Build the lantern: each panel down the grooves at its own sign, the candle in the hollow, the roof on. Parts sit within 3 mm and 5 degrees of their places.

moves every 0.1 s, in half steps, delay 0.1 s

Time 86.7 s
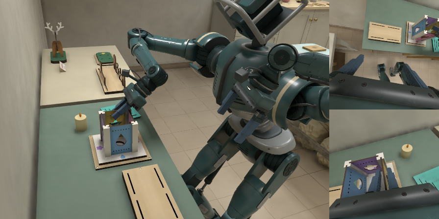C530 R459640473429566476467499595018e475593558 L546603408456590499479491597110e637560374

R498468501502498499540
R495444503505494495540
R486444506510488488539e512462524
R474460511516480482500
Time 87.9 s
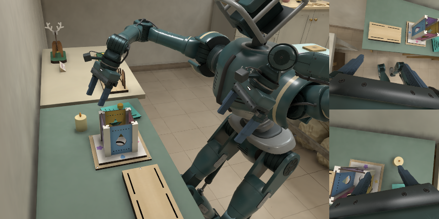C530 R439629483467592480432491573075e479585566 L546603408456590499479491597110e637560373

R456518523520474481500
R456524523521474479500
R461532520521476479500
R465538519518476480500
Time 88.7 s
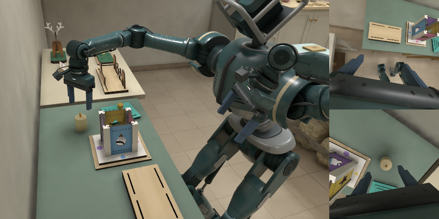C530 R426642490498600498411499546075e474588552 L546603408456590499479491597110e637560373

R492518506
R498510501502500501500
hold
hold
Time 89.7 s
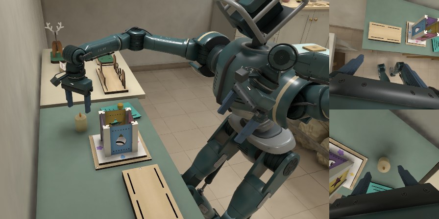C530 R425647491500600500410500544075e473590549 L546603408456590499479491597110e637560373

R502546501e500510500
R502532501
R501516498
R500506500
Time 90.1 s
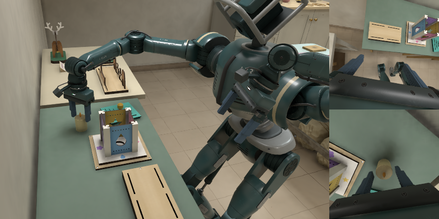C530 R425657491500600500410500544060e473593549 L546603408456590499479491597110e637561374

hold
hold
R500500500500500500460
R500500500500500500460
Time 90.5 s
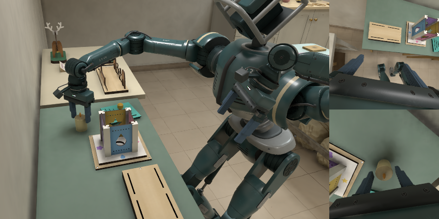C530 R425657491500600500410500544060e473593549 L546603408456590499479491597110e637560374

R500500500500500500460
R500500500500500500460
R500500500500500500490
R500500500500500500490
R500496500500500500490
R500470500
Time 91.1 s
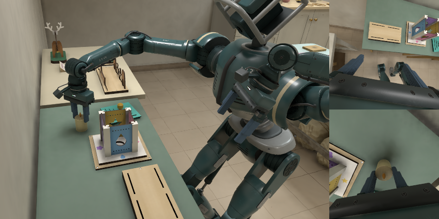C530 R425657491500600500410500544043e473593549 L546603408456590499479491597110e637560374

R501440498
R503410497
R510396494
R518388487
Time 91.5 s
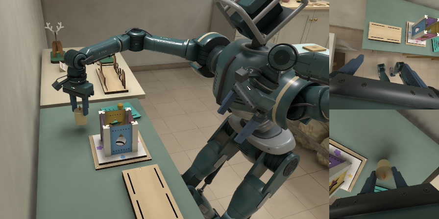C530 R425647491500600500410500544043e473589549 L546603408456590499479491597110e637560374

R531392480
R547404468
R560420457
R575446447
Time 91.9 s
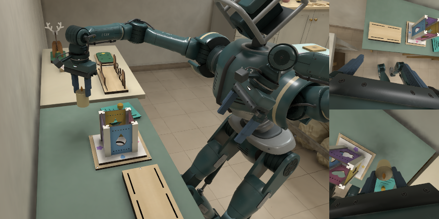C530 R431625487499600500410499544043e475580548 L546603408456590499479491597110e637560374

R586468439
R593488435e501482475
R591496434e500484469
R583502441e500488469
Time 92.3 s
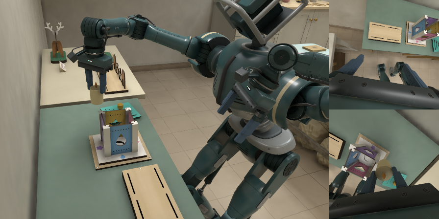C530 R448617475499600500410499544043e475576544 L546603408456590499479491597110e637560374

R573506448
R555512461
R534516476
R513514489
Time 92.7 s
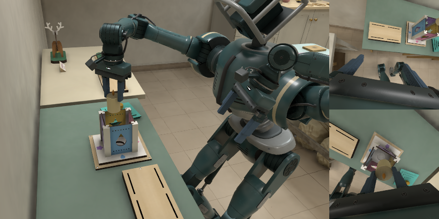C530 R463618464499600500410499544043e475574538 L546603408456590499479491597110e637560374

R503508497
hold
R500500500
hold
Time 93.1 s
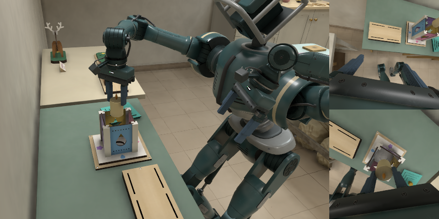C530 R465620463499600500410500544043e475575537 L546603408456590499479491597110e637560374

hold
R502504501
R503510503
R503514503
R501516502
R500532500
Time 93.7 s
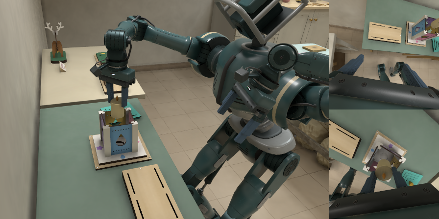C530 R466622463499600500410499544043e475575537 L546603408456590499479491597110e637560374

R500552500
R500574500
R498588499
R500590500
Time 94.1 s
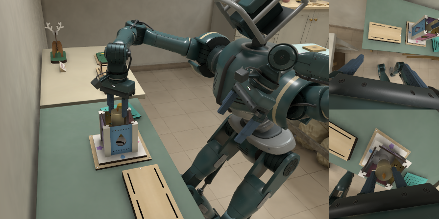C530 R466636463499600500410499544043e473582538 L546603408456590499479491597110e637560374

R500582500
R500566500498500499500
R500548500e498516499
R500532500
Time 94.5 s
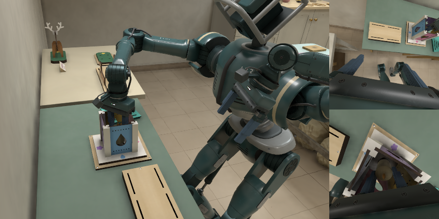C530 R466651463500600500410500544043e472588538 L546603408456590499479491597110e637560374

R500522500
R500518500
R500516500
hold
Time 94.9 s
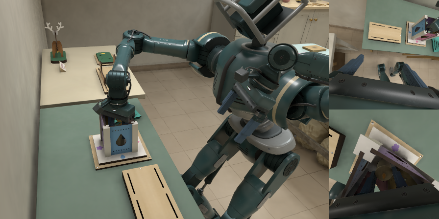C530 R466655463500600499410500544043e472590538 L546603408456590499479491597110e637560374

hold
hold
R500500500501500498511
hold
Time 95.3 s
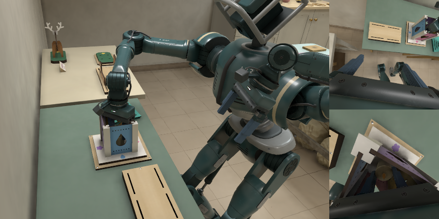C530 R466655463500600500410500544044e472590538 L546603408456590499479491597110e637560374

hold
hold
R500482500
R500446500
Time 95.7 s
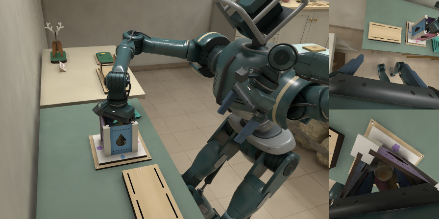C530 R466655463500600500410500544054e472590538 L546603408456590499479491597110e637560374

R500412500
R500396500
R500396508498500501506
R499402525495498503500
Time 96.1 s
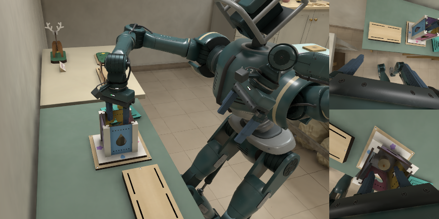C530 R466634463500600499410500544054e473582539 L546603408456590499479491597110e637560374

R496426551488498505500
R493460577479496509500
R492486595472496511500e534516643
R492498602471496513500
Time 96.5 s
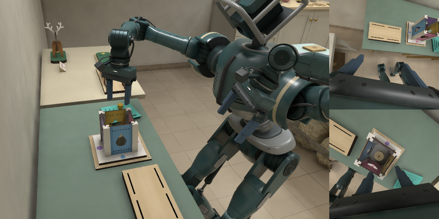C530 R465624475495599488409501542060e475580552 L546603408456590499479491597110e637560374

R492498600471494513500
R492498600470494512500
R490498601470496512500
R490500601470496510500
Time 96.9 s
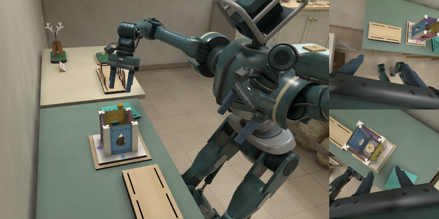C530 R463623499486592464408501538060e494589588 L546603408456590499479491597110e637560374

R491512597470496510500
R490528593470496512500
R492552581470496512500
R493574560470496512500e604526542
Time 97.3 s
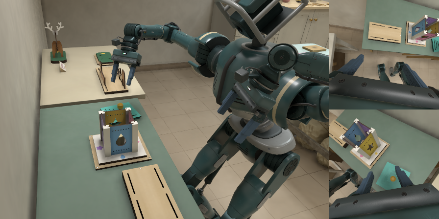C530 R461627516481582446406501535060e512596603 L546603408456590499479491597110e637560374

R495580538474496511500e578524526
R495570526478496510500e550516514
R498554516485498508500
R499542512
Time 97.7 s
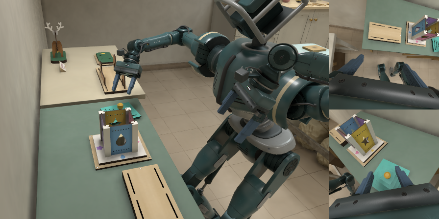C530 R460644524477569431405500532060e531601610 L546603408456590499479491597110e637560374

R500524506
R499514504
hold
hold
